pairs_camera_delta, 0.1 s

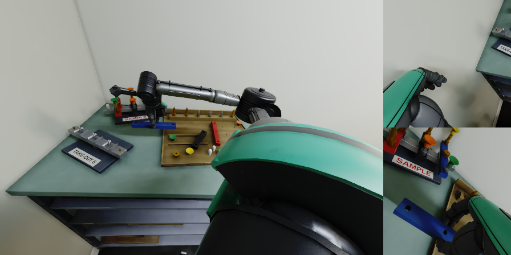R -163 -19 560, -8 82 57, -6 -57 82, 23, tips 15 29 124, 23 67 125, 6 67 125, -11 42 56, -22 42 51. L -355 59 37, -12 80 58, 81 41 -41, 96, tips 15 12 123, 21 -106 124, 4 -106 125, -13 -107 122, -28 -104 102. Base. Head -55 31. Camera 1301, 11 -80 -58

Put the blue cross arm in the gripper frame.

R: position x=-19 y=+2 z=-19 rotation rx=+1.0 ry=-7.5 rz=-4.9 grip=-14 thumb thumb_x=+1 thumb_y=+12 thumb_z=-3 index index_x=-1 index_y=-6 index_z=-2 middle middle_x=+0 middle_y=-6 middle_z=-2 ring ring_x=+0 ring_y=+0 ring_z=+0 little little_x=+1 little_y=-1 little_z=+1 | L: position x=+0 y=+0 z=+0 | base forward=+0 left=+0 turn_left=+0.0
